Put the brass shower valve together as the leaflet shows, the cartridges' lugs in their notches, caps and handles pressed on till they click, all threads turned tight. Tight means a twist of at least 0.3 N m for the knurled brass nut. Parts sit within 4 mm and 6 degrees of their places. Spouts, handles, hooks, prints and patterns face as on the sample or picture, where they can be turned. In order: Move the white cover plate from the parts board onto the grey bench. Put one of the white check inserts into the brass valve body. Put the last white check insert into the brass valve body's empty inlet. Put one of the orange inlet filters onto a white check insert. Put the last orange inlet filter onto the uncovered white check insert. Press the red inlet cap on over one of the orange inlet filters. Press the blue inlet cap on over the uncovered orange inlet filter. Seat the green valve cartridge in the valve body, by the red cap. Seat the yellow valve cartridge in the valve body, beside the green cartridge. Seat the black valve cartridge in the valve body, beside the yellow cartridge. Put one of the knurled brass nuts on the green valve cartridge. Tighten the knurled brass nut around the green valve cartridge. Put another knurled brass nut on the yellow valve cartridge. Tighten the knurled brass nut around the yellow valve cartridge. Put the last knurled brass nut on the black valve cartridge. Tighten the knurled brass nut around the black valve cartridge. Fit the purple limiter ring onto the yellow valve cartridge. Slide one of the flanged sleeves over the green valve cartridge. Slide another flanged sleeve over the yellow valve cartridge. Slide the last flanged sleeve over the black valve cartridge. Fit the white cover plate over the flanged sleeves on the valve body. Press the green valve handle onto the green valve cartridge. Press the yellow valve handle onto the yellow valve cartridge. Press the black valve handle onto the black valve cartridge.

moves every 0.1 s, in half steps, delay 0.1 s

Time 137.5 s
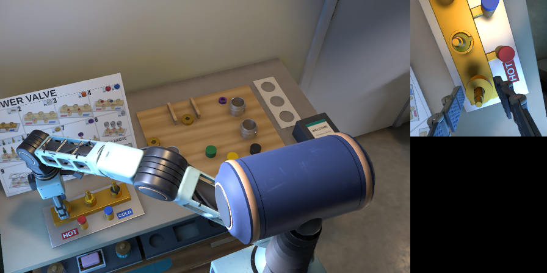C552 R410783395500600500541500409052e487687362

R500500500500390500500
R500500500500388500500
R500500500500388500500
R500500500499390498500
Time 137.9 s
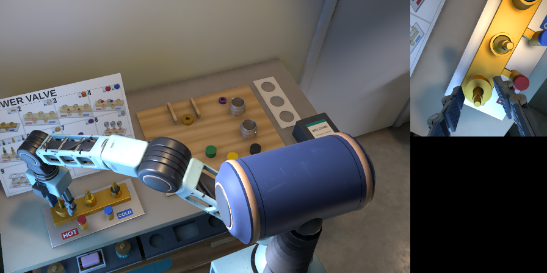C552 R410783395500600501595500468052e489686367

R500500500499388498500
R500500500500388500500
R500500500500390500500
R499500498500388500500
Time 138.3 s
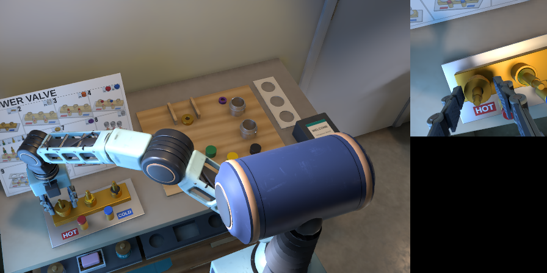C552 R410783396500600501588500548053e490686372

R500500500499390498500
R500500500499388498500
R500500500500386500500
R500502500500390500500
